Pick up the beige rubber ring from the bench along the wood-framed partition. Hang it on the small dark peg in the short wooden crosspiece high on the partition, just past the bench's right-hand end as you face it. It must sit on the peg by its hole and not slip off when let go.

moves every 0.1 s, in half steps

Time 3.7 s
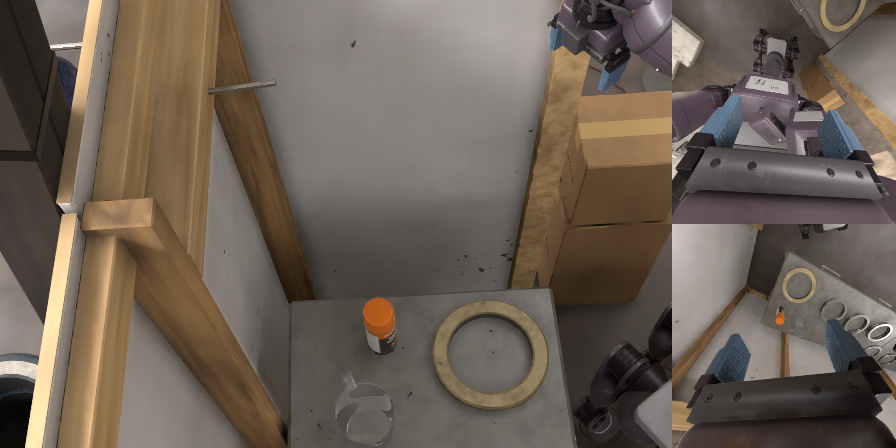C561 R572763463500600500558500419094e641760431 L631762385500600501442500581094e696760348

hold
R494508501
R483522504501500498500
R467542508501498496500
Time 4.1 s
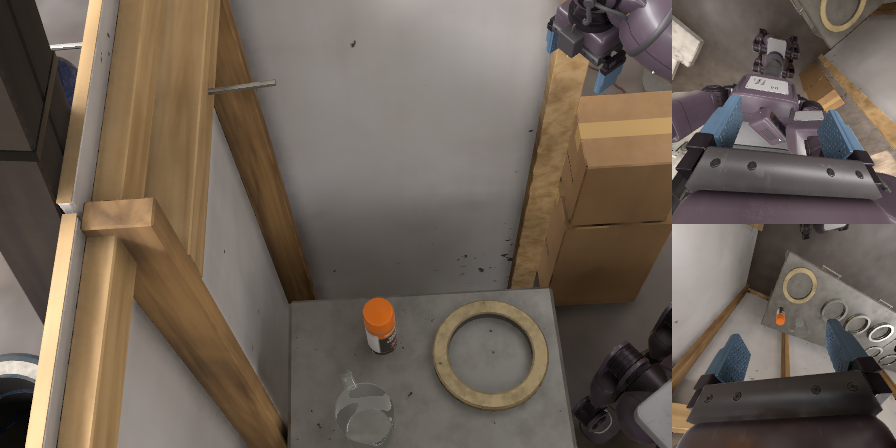C561 R570766464501600501558500419094e640760431 L631762385500600501442500581094e696760348

R455560511500498494500e468508496
R448578513502498491500e464510495
R444590514502498491500e457514492
R444596514504498493500e453516487
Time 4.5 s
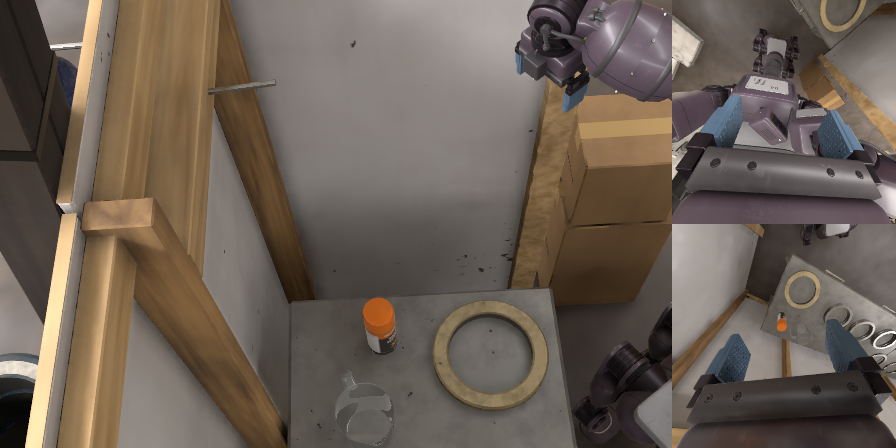C561 R561779466506600501559498419094e632762430 L631762385500600501442500581094e696760348

R445598512505498495500e455518487
R449602509505496497500e457520484
R453604510503496497500e457522484
R457604509504496499500e457524484
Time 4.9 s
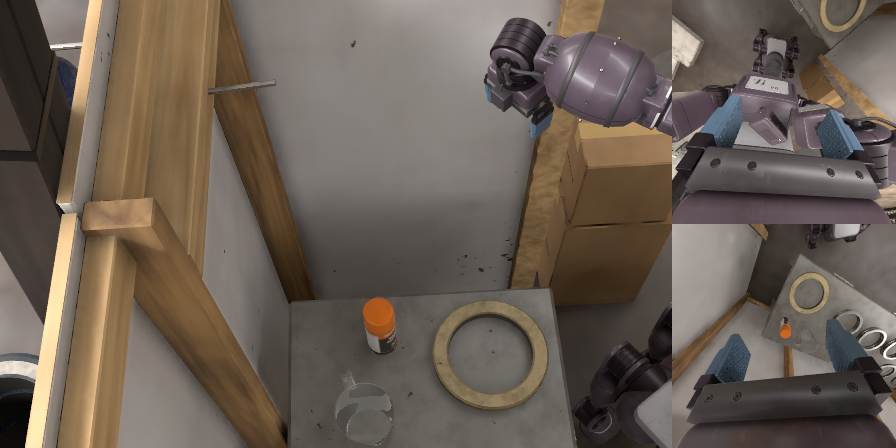C561 R550802469510599505561498421094e623766427 L631762385500600501442500581094e696760348

R459604508504496499500e457524486
R460606506504496499500e459526486
R464608503504496501500e457528486
R465610501504496501500e459530484
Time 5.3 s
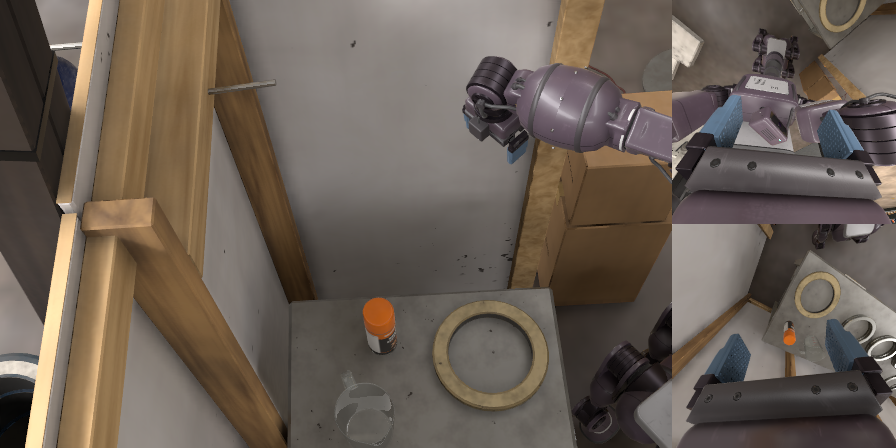C561 R542824470510599508563500423094e614771424 L631762385500600500442500581094e696760348

R468608498504496501500e457530484
R468608498504496501500e457532486
R472610495504496501500e457534486
R473612492502496501500e456538489
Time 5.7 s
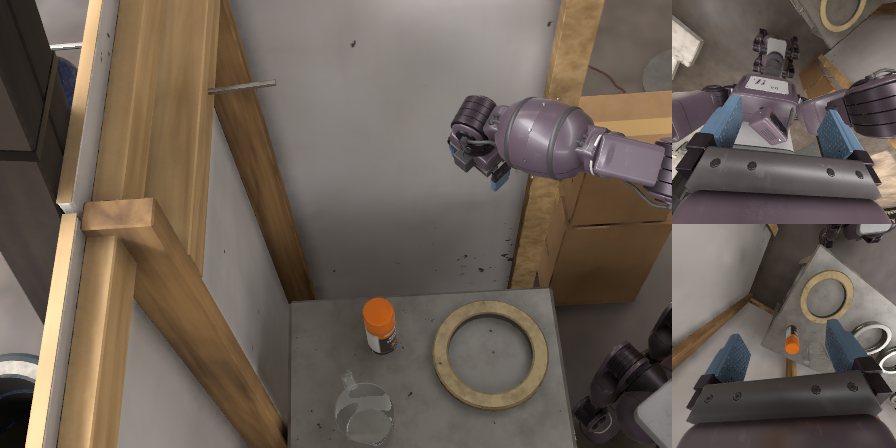C561 R537844470510599511565502424094e605778421 L631762385500600501442500581094e696760348

R475610490502496501500e456538489
R476610486500496502500e455546485
R475610484500494502500e452566465
R479610481e451592444
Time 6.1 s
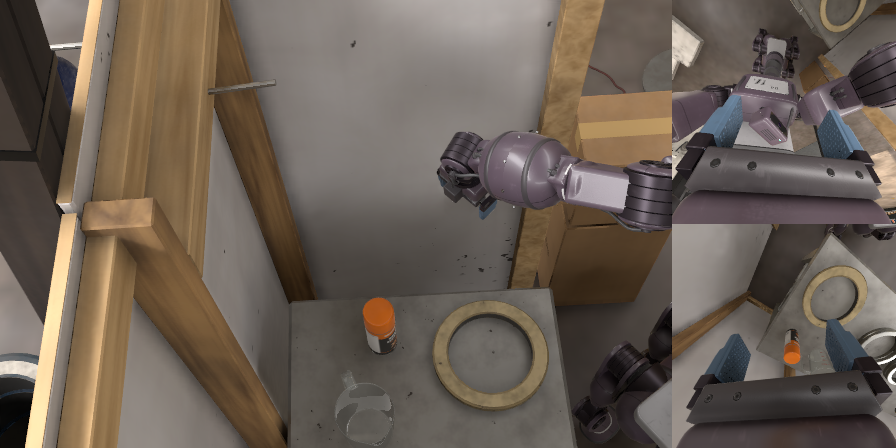C561 R532866467508599512567503426094e596788417 L631762385500600500442500581094e696760348

R480610476500496502500e452608434
R481610474500496502500e459616436
R480610472499496502473e465614445
R484610471499496502500e472614454
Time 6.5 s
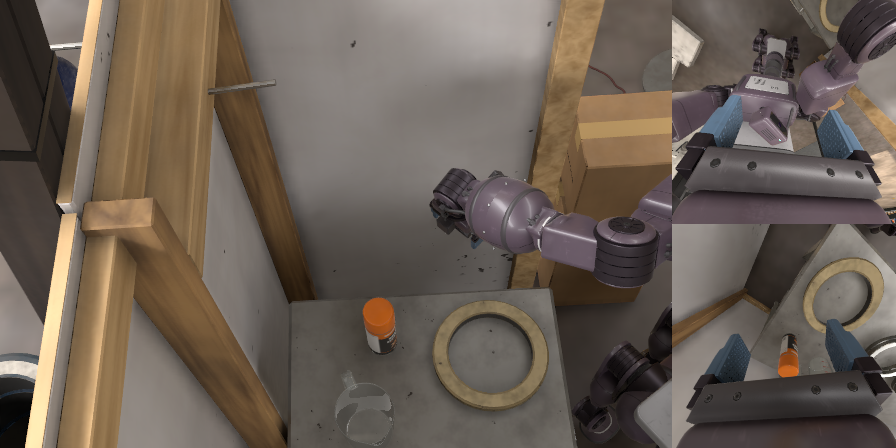C561 R528889462507599512569504428094e587811405 L631762385500600501442500581094e696760348

R484608469497496503500e480618455
R487608466497496503500e486616462
R489608464496496501500e492612469
R491608463494496501500e497610474
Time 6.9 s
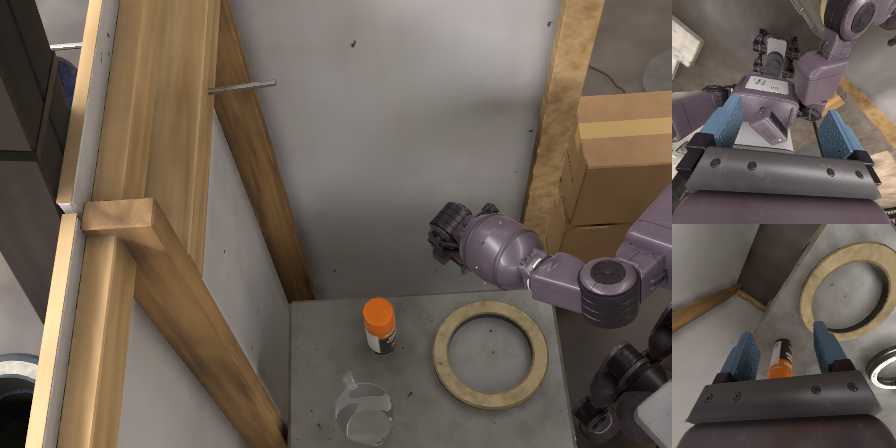C561 R525910456505599511571504430067e584834397 L631762385500600501442500581094e696760348

R491610463495496503500e501612479
R491608463495496503500e510608481
R492608461493496504500e510598489
R494606460493496504500e513596493
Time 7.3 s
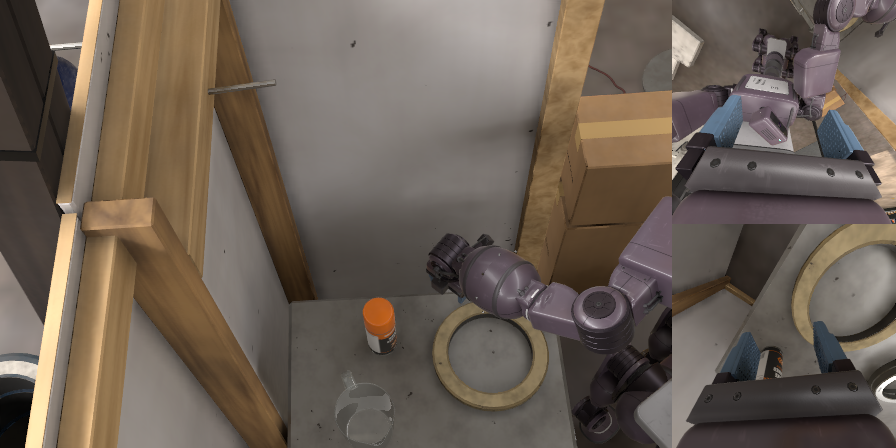C561 R523932448504600507573502432067e585856393 L631762385500600501442500581094e696760348

R494602460493496506500e516588496
R497592464493498504500e520584497
R500578469493498504500e516564500
R502560477494498501500
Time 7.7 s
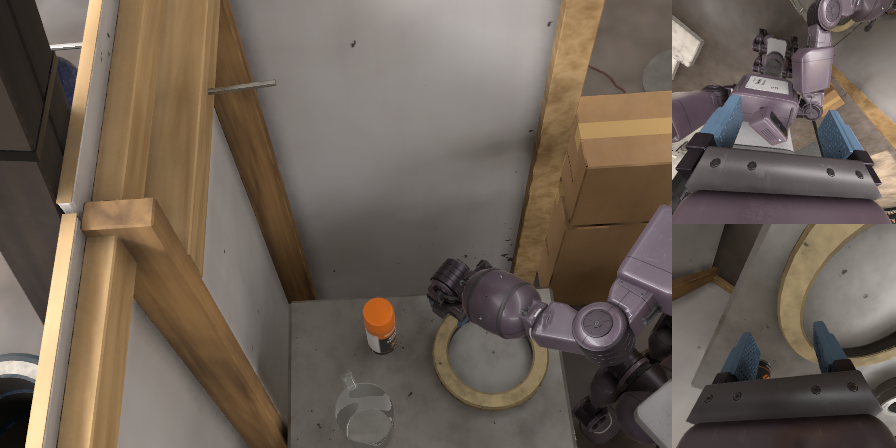C561 R523953440501600502575501433067e588872393 L631762385500600500442500581094e696760348

R502538483
R502522491496500501500
hold
hold
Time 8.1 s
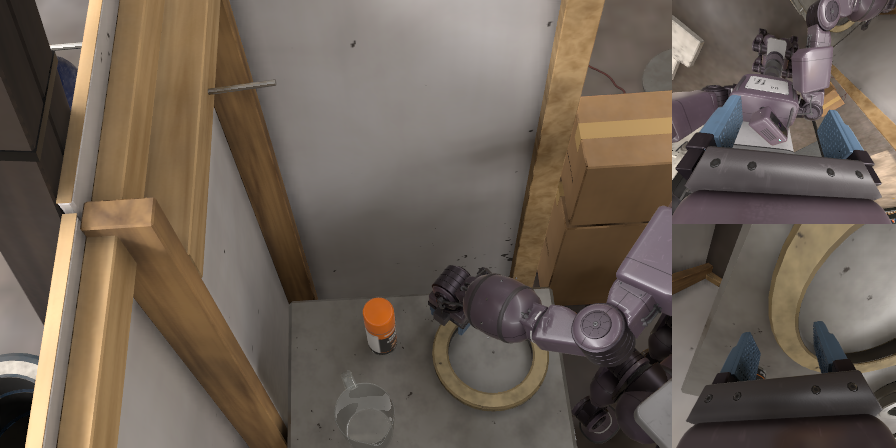C561 R523957439500600500575500434067e589875394 L631762385500600501442500581094e696760348

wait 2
R500502500
R499512496
R497524495
R497536495
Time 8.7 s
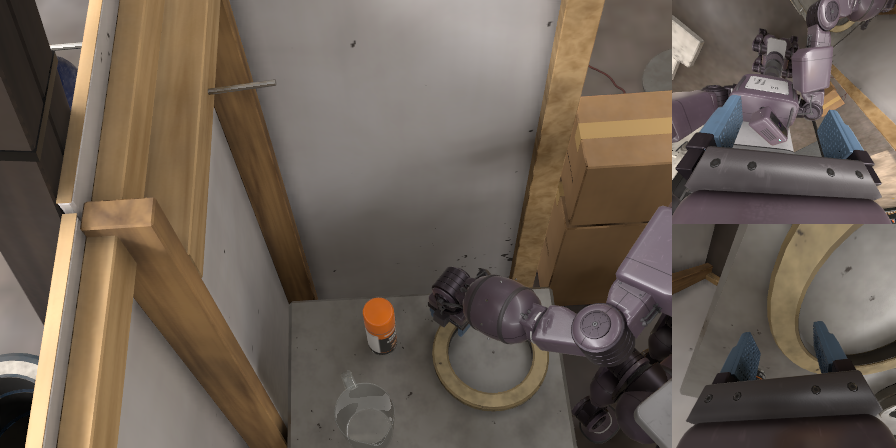C561 R523959438500600500575500433067e588876394 L631762385500600501442500581094e696760348

R497540495e504536509
R499538496e510542508
R501532498500500500460e512536505
R500522500500500500460e507520504
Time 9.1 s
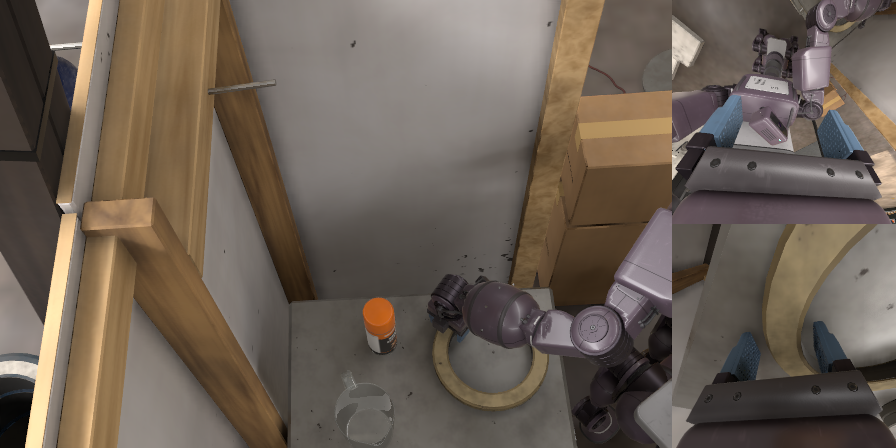C561 R523967438500600500575500433067e590884396 L631762385500600501442500581094e696760348

R500516498500500500460
R500508500
R500502500
R500494500500500500460
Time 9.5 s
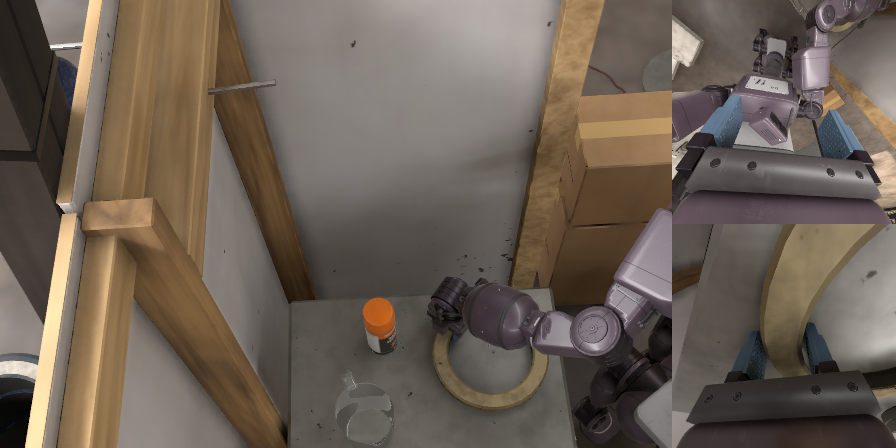C561 R522968438500600500575500433048e590885396 L631762385500600501442500581094e696760348

R500484500500500500460
R502466501500498500500
R500446500
R500432500
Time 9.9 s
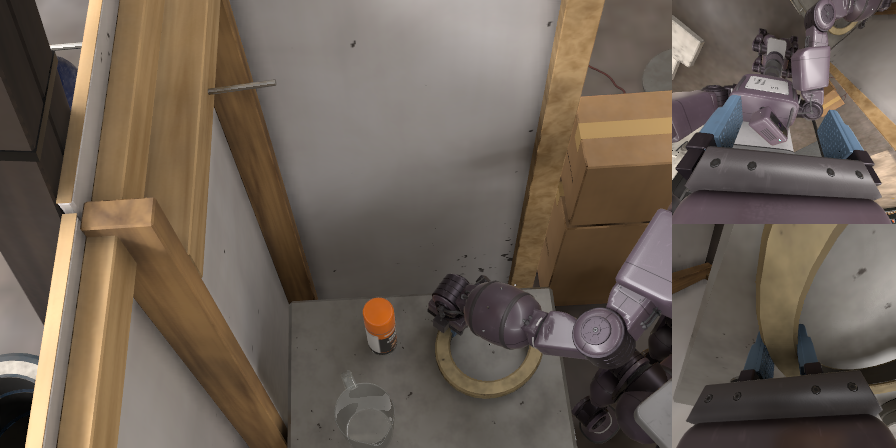C561 R523963438499600501575501434028e591882394 L631762385500600500442500581094e696760348

R500430500e493452487
R502442500e493454489
R500458500e493468496
R500476500e496484499
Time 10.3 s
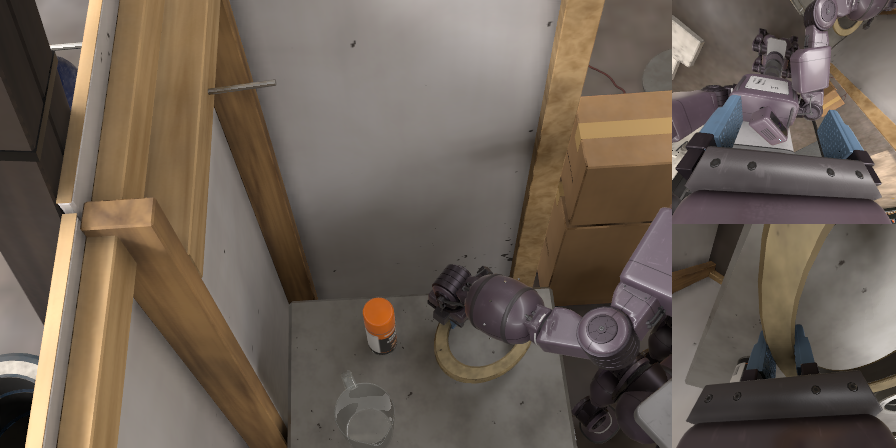C561 R523952438499600501575501434023e590875392 L631762385500600500442500581094e695760348

Re496490501
hold
R502498500497500497500
R502498500497500495500
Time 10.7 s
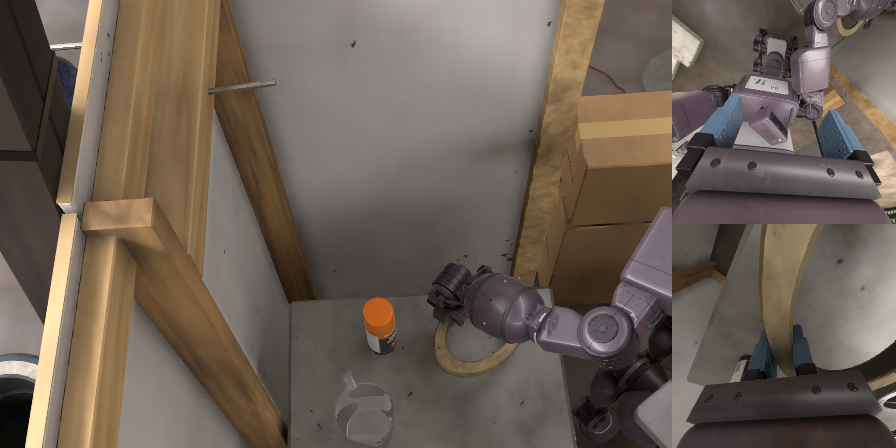C561 R522951438499600501575501434021e590874391 L631762385500600501442500581094e696760348

hold
hold
R492484508498496499500
R482468519500490500500
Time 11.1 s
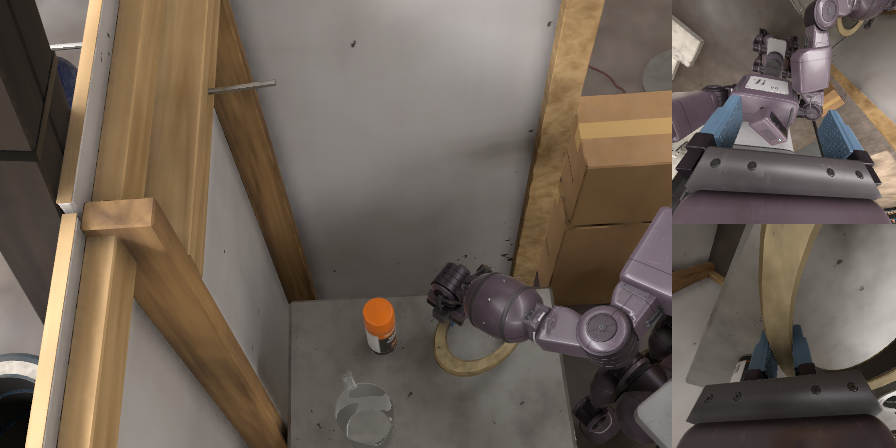C561 R522951438499600500575501434020e590874392 L631762385500600501442500581094e696760348

R469446533503486503500
R461434543504482507500
R455418551507478511500
R452410556509474512500
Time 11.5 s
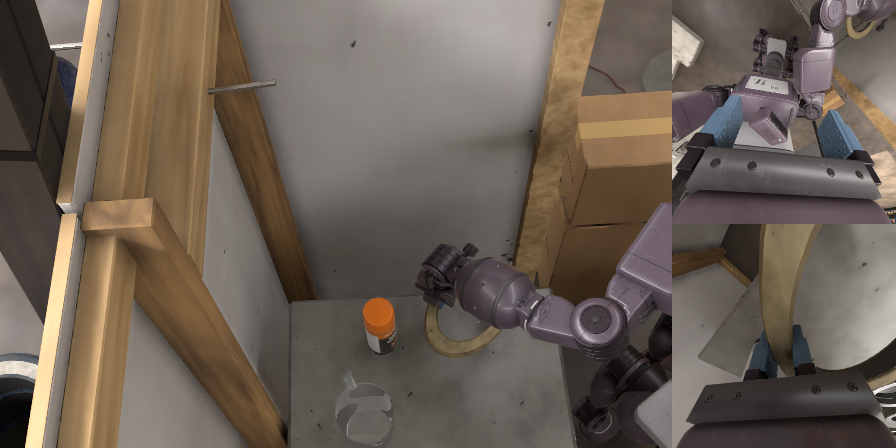C561 R514939446493600504583508445020e586869395 L631762385500600501442500581094e696760348

R452402554512472514500
R455400549512472514500
R457398540514472515500
R459396533515474519500
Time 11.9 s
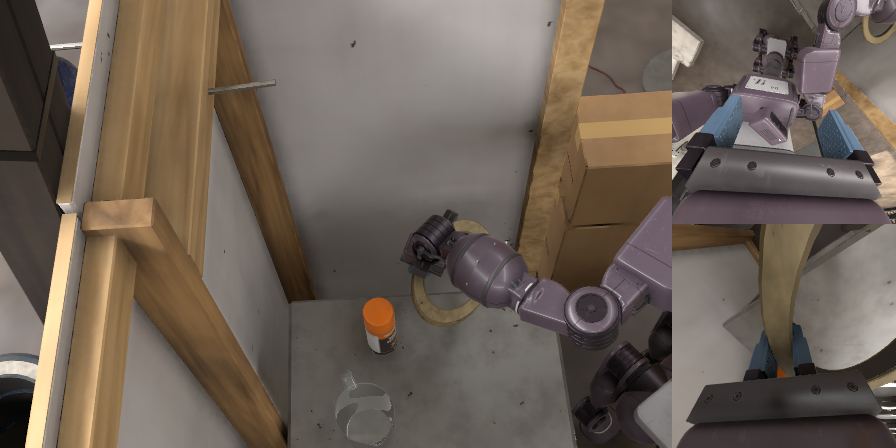C561 R505919456480597510591522465020e582862397 L631762385500600501442500581094e696760348

R462398528517474518500
R465398523517474518500
R468398519519474518500
R469398516520474520500
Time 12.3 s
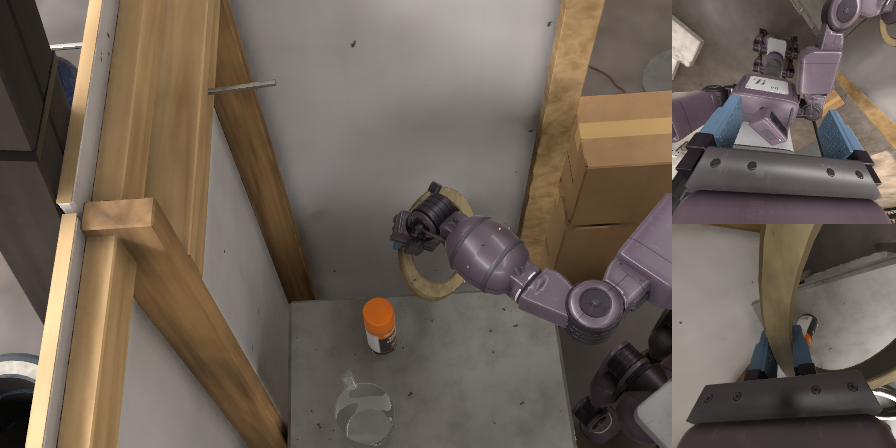C561 R497899461463591517591539486020e581856398 L631762385500600500442500581094e696760348

R470398512520474520500
R471400509520476520500e503468497
R472400505520476520500e507468494
R474398505521476519500e505470497
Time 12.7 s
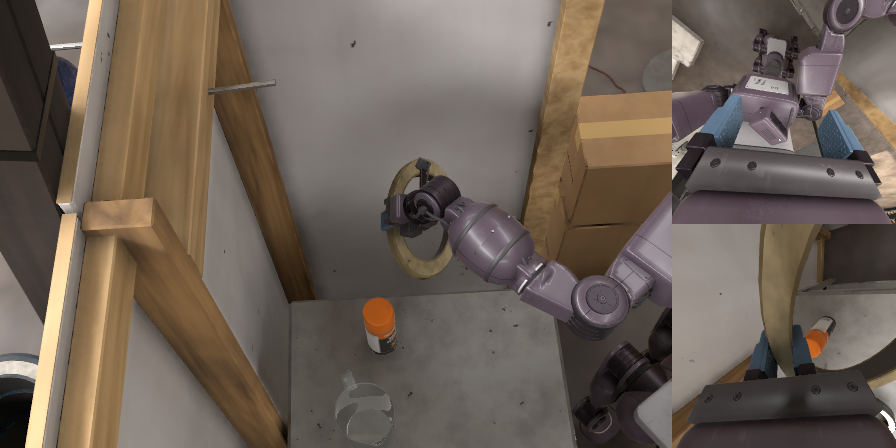C561 R491879463446582521584553509020e581850397 L631762385500600500442500581094e696760348

R476398502521476519500e505474497
R477400500521476519500e504474499
R479402497521476519500e504474499
R479400497523476519500e502472501
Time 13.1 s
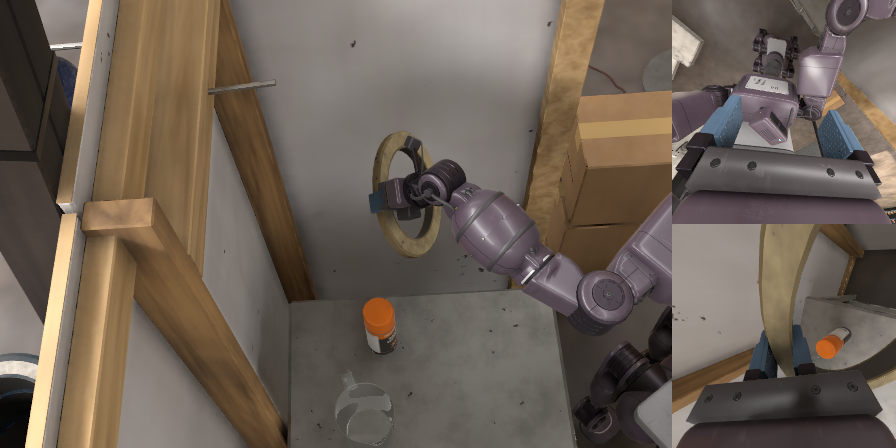C561 R486862463433571521573561529020e582845397 L631762385500600501442500581094e696760348

R479398497524476521500e501474504
R481402497523476519500e501478504
R482404494523476519500e500476506
R481402490524478521500e500474506
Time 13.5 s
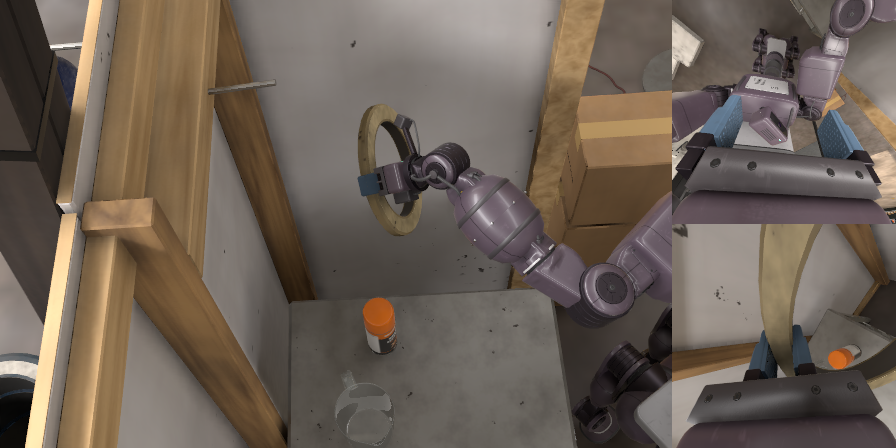C561 R482842463420557518557565551020e581839399 L631762385500600500442500581094e696760348

R481404490524478521500e498478509
R483404490524478521500e495482512
R483406490526476520500e493484514
R482408488526478520500e492482517
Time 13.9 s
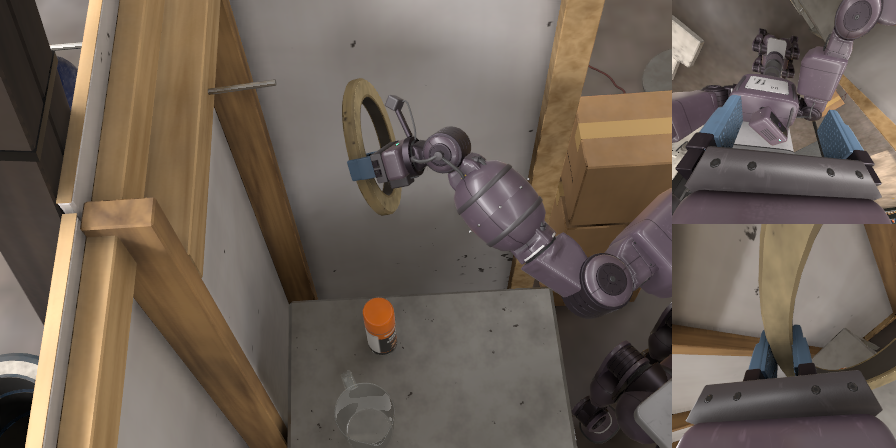C561 R477821460409539511534562571020e580835402 L631762385500600501442500581094e696760348

R481408488526478520500e489482521
R480408485526478522500e491482521
R478412485528478522500e488480526
R475414484528480522500e485478531
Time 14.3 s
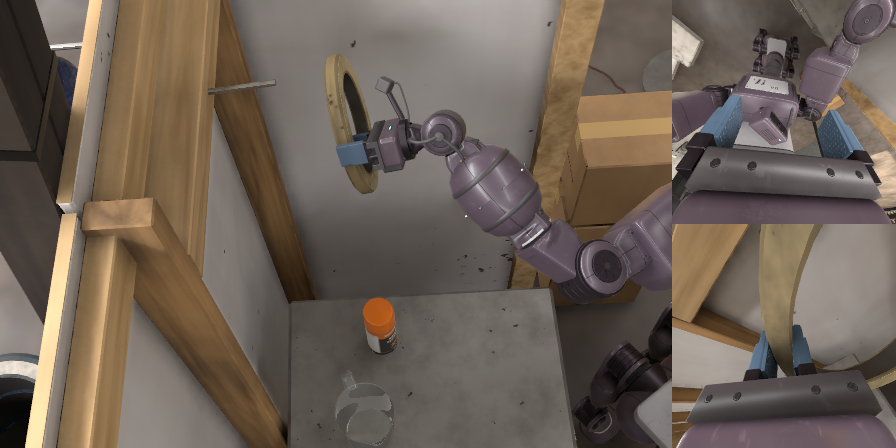C561 R472803457403524501513551585020e577831407 L631762385500600501442500581094e696760348

R473414484528480522500e484478535
R471416485528482520500e482478542
R461424483525484518500e478478551
R448436484522486515500e478476559
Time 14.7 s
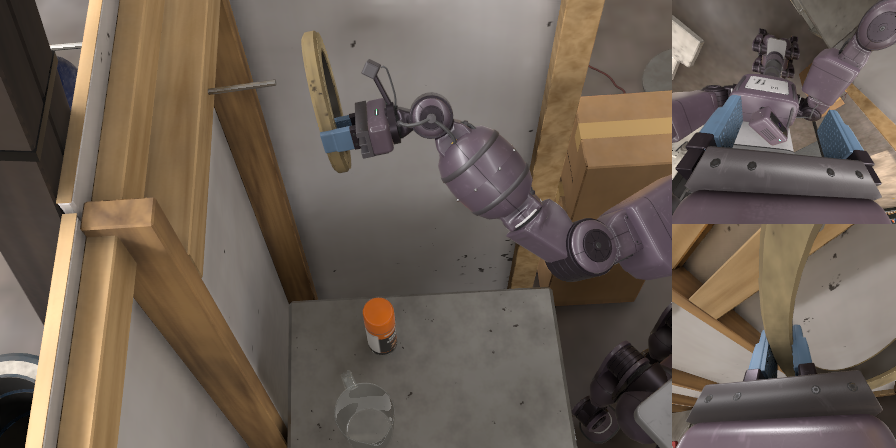C561 R466787454401511491495536593020e573826415 L631762385500600501442500581094e696760348

R436460485515492511500e475478564
R429482489e476482568
R429502487e480490567
R434510486e480490569
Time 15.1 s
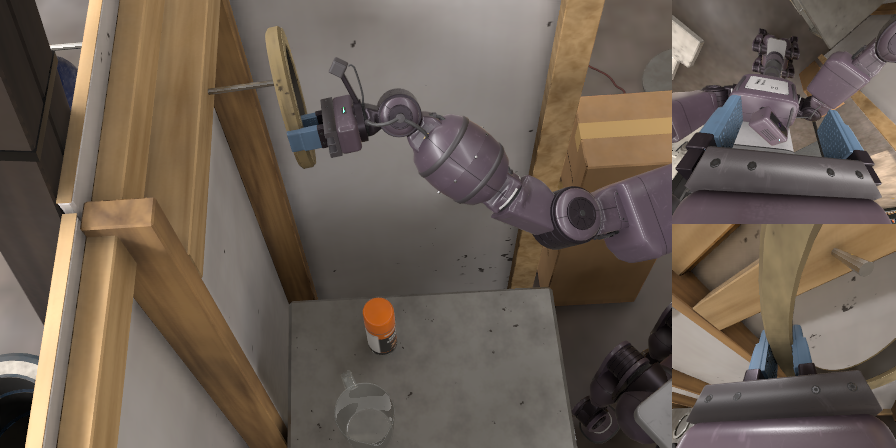C561 R452782451401507487490530595020e568821429 L631762385500600501442500581094e696760348

R442518484502502500500e485494564
R450522484e487498561
R463524483e490500550
R472522487e491502539
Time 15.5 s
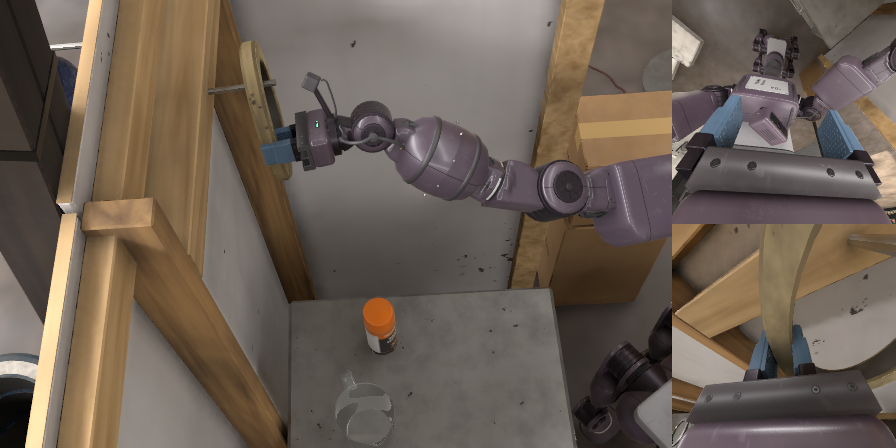C561 R441786448401507488491531595020e565820441 L631762385500600501442500581094e696759348

R482516488e497502530
R490510494e500500523
R497504495504498501500e503500512
R500498500505498503500e501500506
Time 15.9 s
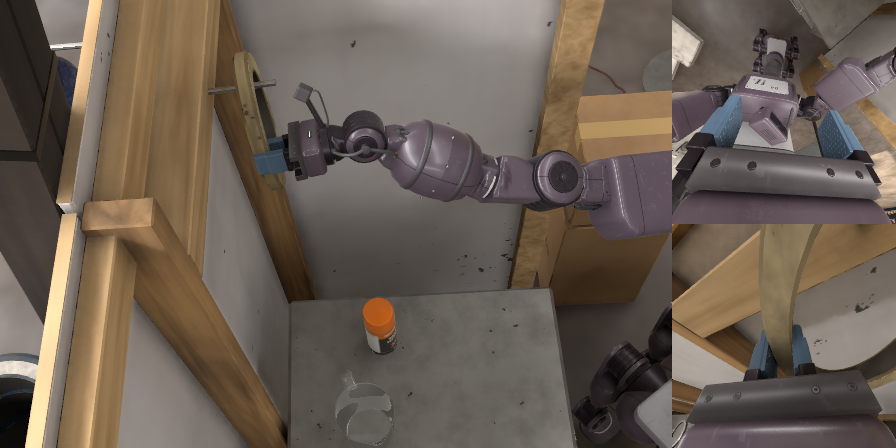C561 R439789446401507488491531595020e564821446 L631762385500600500442500581094e696760348

hold
R502498500507500502500
hold
hold
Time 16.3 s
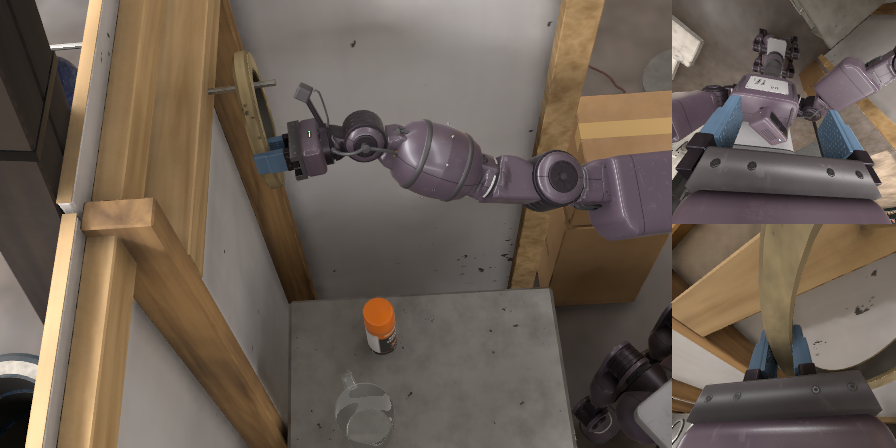C561 R439789446401506487490529595020e564821446 L631762385500600500442500581094e696760348

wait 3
R502496500
hold
R502496500505500503500
hold
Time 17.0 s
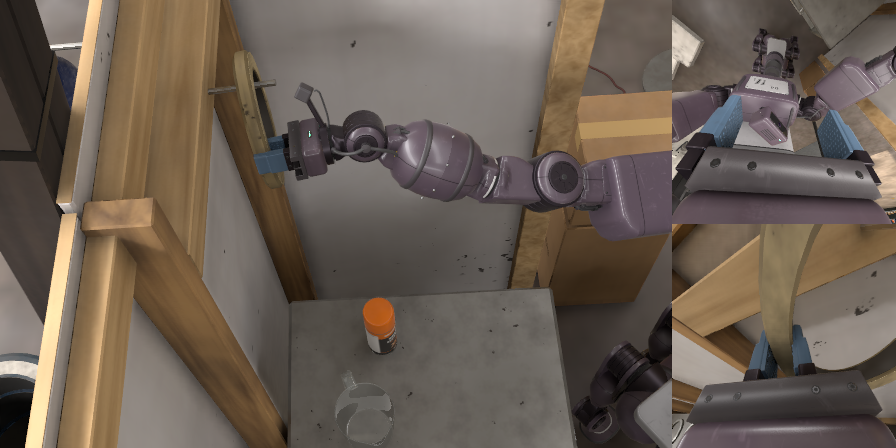C561 R439789446401506487489529595020e564821446 L631762385500600500442500581094e696760348

R500498500504500501500
hold
R502498501
R502504500
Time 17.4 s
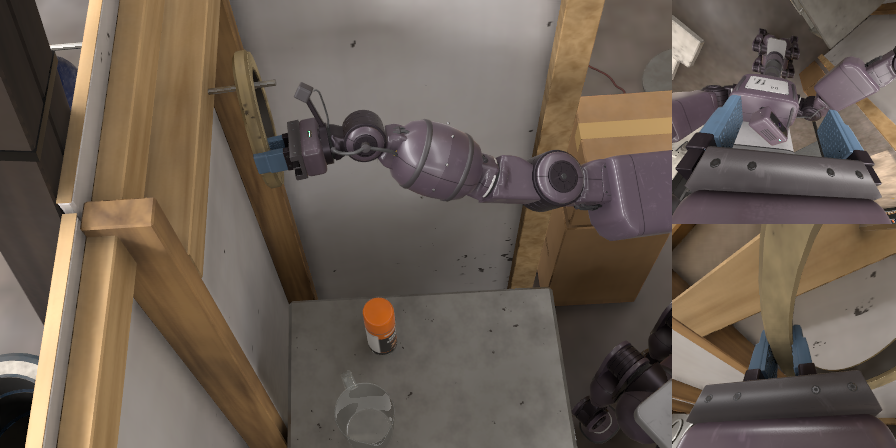C561 R439789447401506487489529595020e564821446 L631762385500600500442500581094e696760348

R501508498
R501512498
R502510500
R502508500
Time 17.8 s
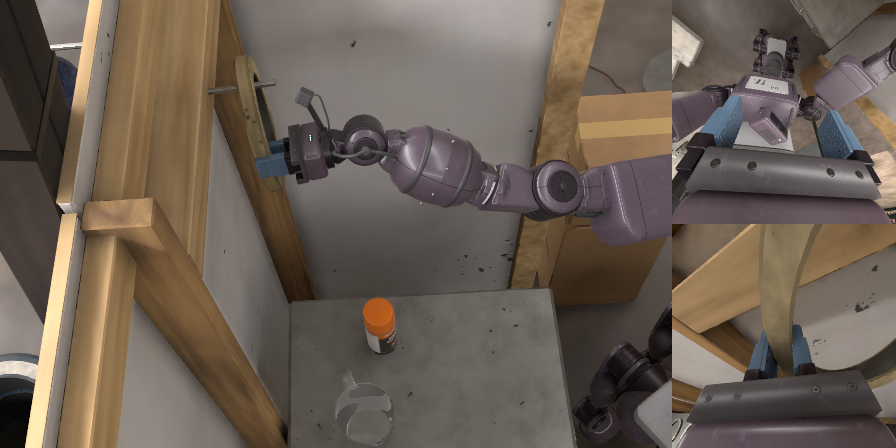C561 R439792446401506487490529595020e564823442 L631762385500600501442500581094e696760348

R500506502
R502506500
R502506500
R501506498
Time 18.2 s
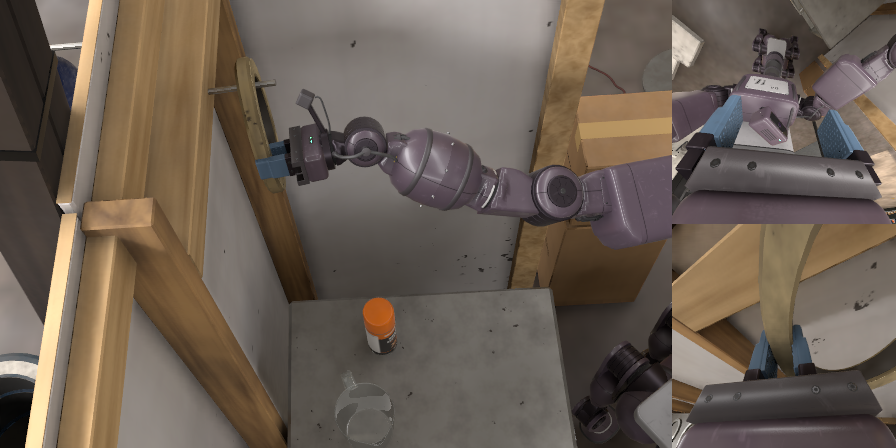C561 R439793446401506487490529595020e563825441 L631762385500600500442500581094e696760348

R502506500
R500506502
R500506502
R502506500
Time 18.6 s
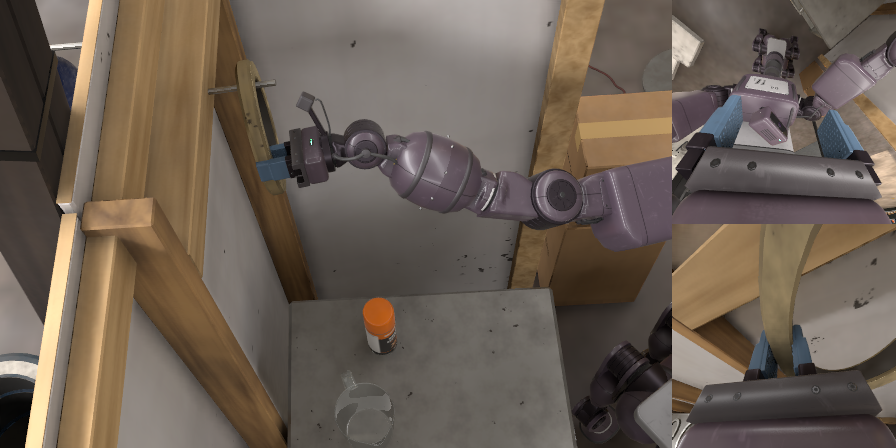C561 R439795447401506487490529595020e563826440 L631762385500600500442500581094e696760348

R501506498
R501506498
R501506498
R502506500
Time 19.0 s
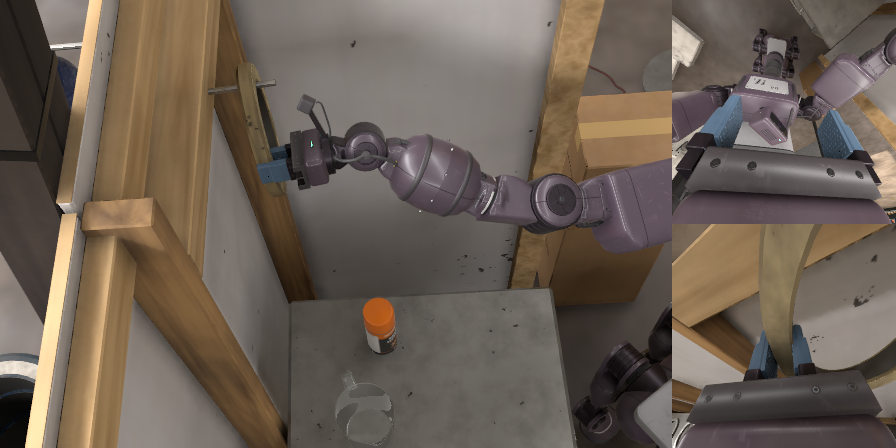C561 R439797447401506487489528595020e563827438 L631762385500600500442500581094e696760348

R502496500
hold
hold
hold
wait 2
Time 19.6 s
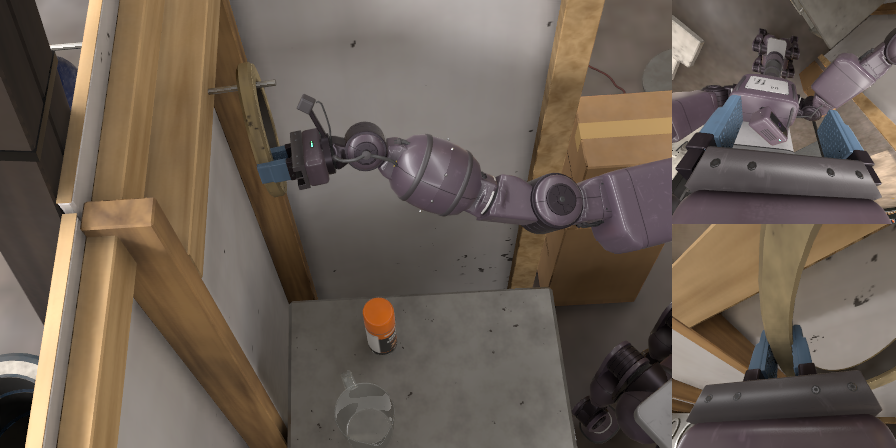C561 R439796447401506487490529595020e563827438 L631762385500600500442500581094e696760348

R501502498
R502506500500500500540
R502506500500500500540
R500506498500500500540
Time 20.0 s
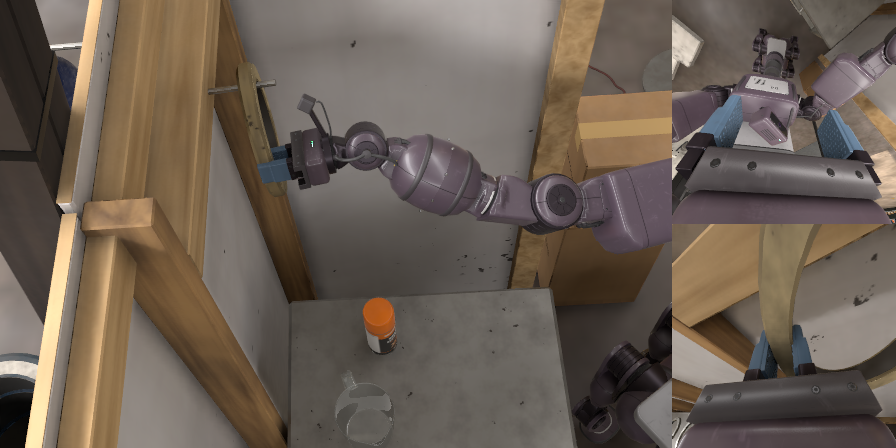C561 R439797447401506487489529595020e563828438 L631762385500600500442500581094e696760348

R499504496500502500540
R499504496500502500540
R500502498500500500535
hold
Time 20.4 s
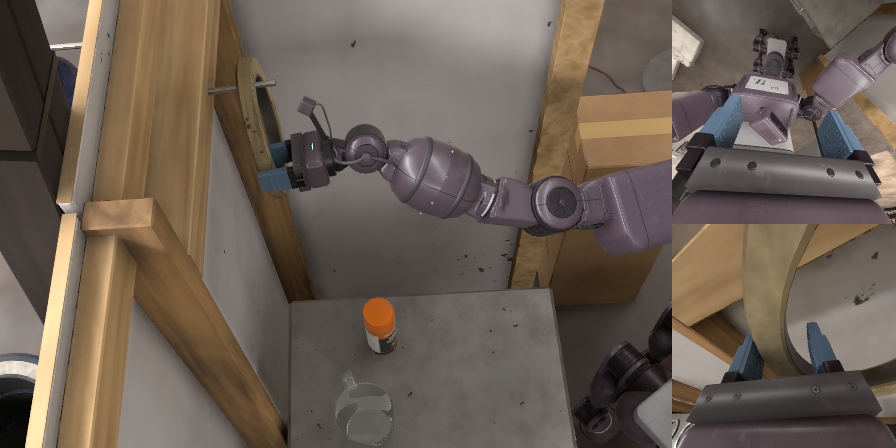C561 R439797446401506487490529595060e563828437 L631762384500600501442500581094e696760348

hold
R500500502
hold
R504500499
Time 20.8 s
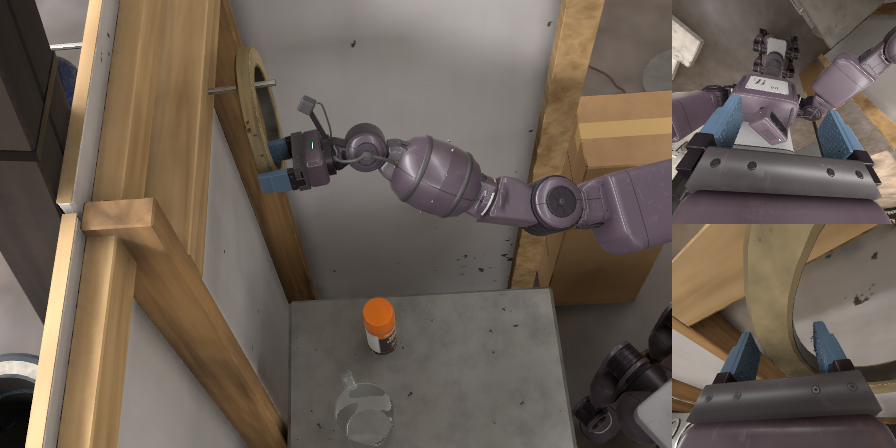C561 R439797446401506487489529595067e563828438 L631762385500600501442500581094e696760348

R517500502
R536500505
R561500505
R578500507
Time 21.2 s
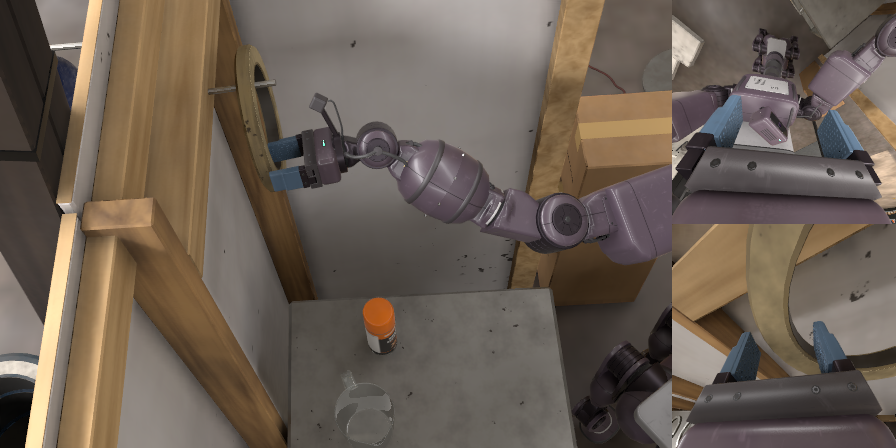C561 R445797447401506487489529595067e566831427 L631762385500600500442500581094e696760348

R587500511
R588500513
R573500512
R553500507
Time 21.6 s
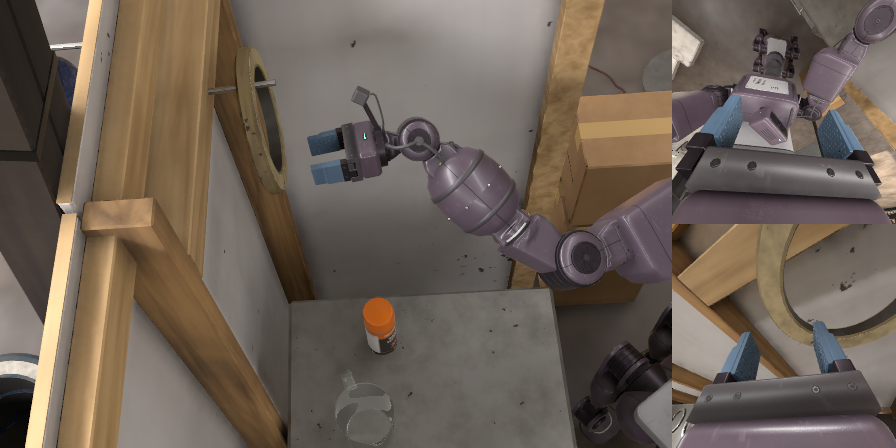C561 R462797449401506487489529595067e571836413 L631762385500600500442500581094e695760348

R528502503
hold
hold
hold
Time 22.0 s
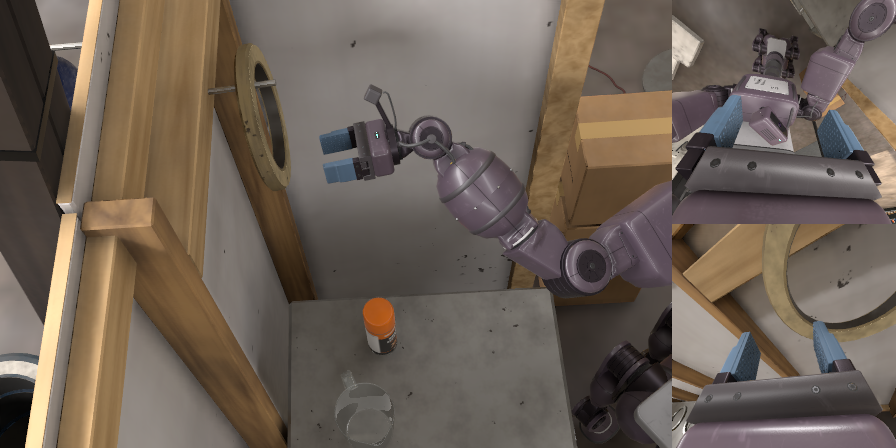C561 R466797450401506487489529595067e573837411 L631762385500600501442500581094e696760348

hold
hold
hold
hold
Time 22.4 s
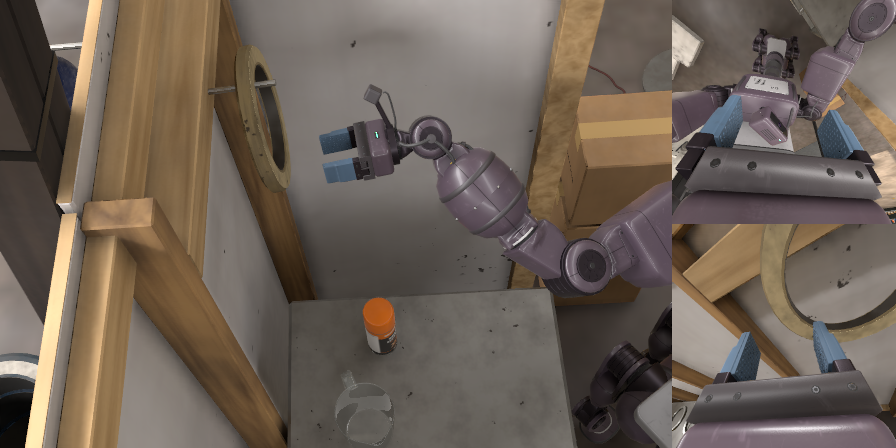C561 R466797450401506487489529595067e573837411 L631762385500600501442500581094e696760348

hold
hold
hold
hold
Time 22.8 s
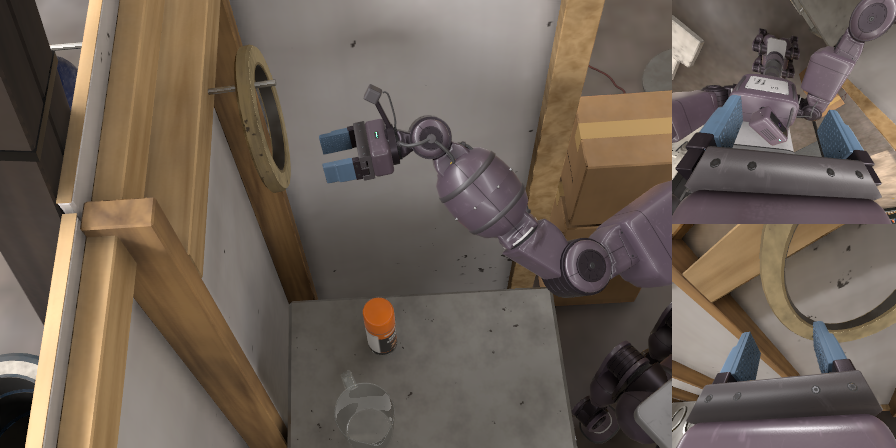C561 R466797450401506487489529595067e573837411 L631762385500600501442500581094e696760348

hold
hold
hold
hold
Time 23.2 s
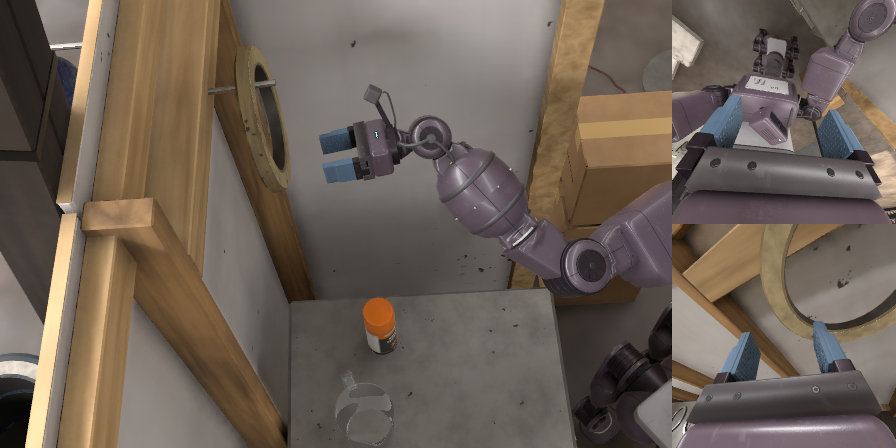C561 R466797450401506487489529595067e573837411 L631762385500600501442500581094e696760348

done
